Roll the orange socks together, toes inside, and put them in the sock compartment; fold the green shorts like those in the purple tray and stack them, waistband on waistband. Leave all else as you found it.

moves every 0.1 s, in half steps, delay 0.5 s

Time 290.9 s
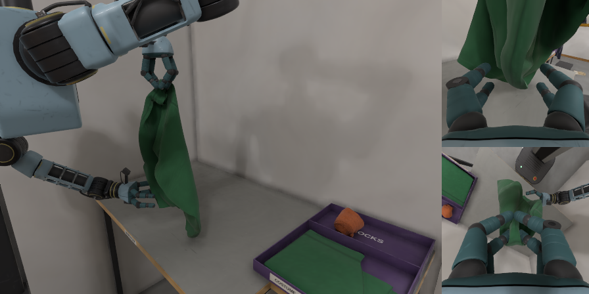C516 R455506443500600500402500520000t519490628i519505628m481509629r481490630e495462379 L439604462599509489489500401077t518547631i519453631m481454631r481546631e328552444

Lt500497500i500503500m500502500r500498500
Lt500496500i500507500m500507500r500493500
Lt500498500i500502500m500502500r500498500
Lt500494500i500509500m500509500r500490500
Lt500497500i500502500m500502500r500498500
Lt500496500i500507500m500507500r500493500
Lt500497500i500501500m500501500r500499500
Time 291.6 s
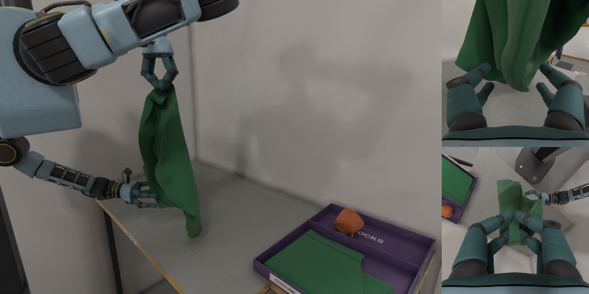C516 R455506443500600500402500520000t519490628i519505628m481509629r481490630e495462379 L440604461599509489489500401075t518545631i519454631m481454631r481546631e329552444

Lt500496499i500507499m500507499r500493499
Lt500497500i500503500m500503500r500497500
L496500499t500495499i500508499m500508499r500492499
Lt500496500i500503500m500503500r500497500
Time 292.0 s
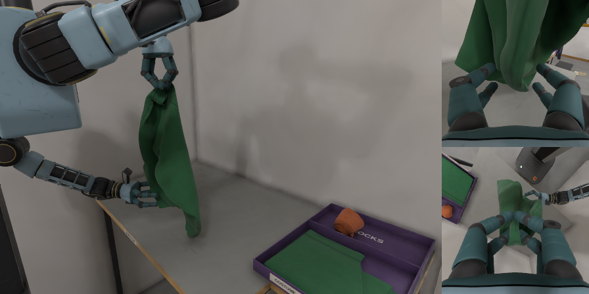C516 R455506443500600500402500520000t519490628i519505628m481509629r481490630e495462379 L440604461599509489489500401062t518540631i519462631m481462631r481538631e329552444

Li500505500m500505500r500495500
Lt500491499i500514498m500514498r500486498
Lt500499500i500501500m500501500r500499500
Lt500494500i500508499m500508499r500492499
Lt500498501i500499501m500499501r500502501
Lt500496500i500507499m500506499r500494499
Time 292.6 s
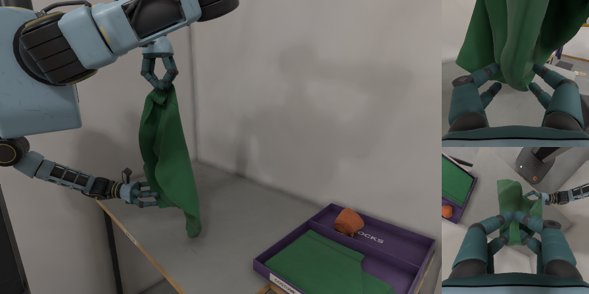C516 R455506443500600500402500520000t519490628i519505628m481509629r481490630e495462379 L440604461599509489489500401050t518534631i519468631m481468631r481532631e329552444

Li500498501m500498501r500502501
Lt500499500
Lt500499500i500501500m500501500r500499500
Lt500494499i500510498m500510498r500490498e499498508
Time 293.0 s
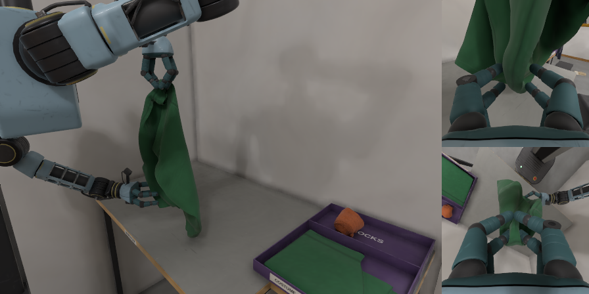C516 R455506443500600500402500520000t519490628i519505628m481509629r481490630e495462379 L440604461599509489489500401039t518530630i519474630m481475630r481525630e329552444

Lt500498500i500504499m500504499r500496499
Lt500492498i500512496m500512496r500488496
Lt500501501i500495501m500496501r500504501
hold
Lt500500501i500495502m500495502r500505502
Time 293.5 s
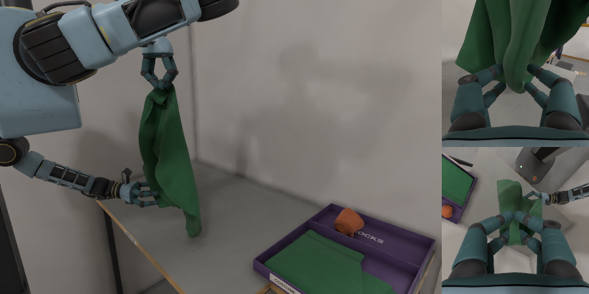C516 R455506443500600500402500520000t519490628i519505628m481509629r481490630e495462379 L440604461599509489489500401034t518526631i519476631m481476631r481524631e329552444

Lt500496499i500506499m500506499r500494499
L496498499t500498500i500501501m500501501r500499501
Lt500495499i500508498m500508498r500492498
Lt500498501i500501501m500500501r500500501
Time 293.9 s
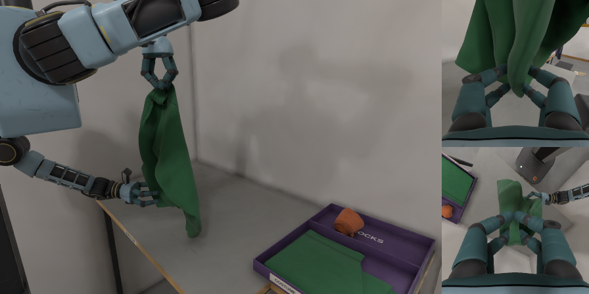C516 R455506443500600500402500520000t519490628i519505628m481509629r481490630e495462379 L440604461599509489489500401019t518520630i519484629m481484629r481516629e329552445

Lt500496499i500507498m500507498r500493498
L498500499t500490496i500515494m500515494r500485494
Lt500487494i500520491m500520491r500480491
Lt500489496m500516493r500484493
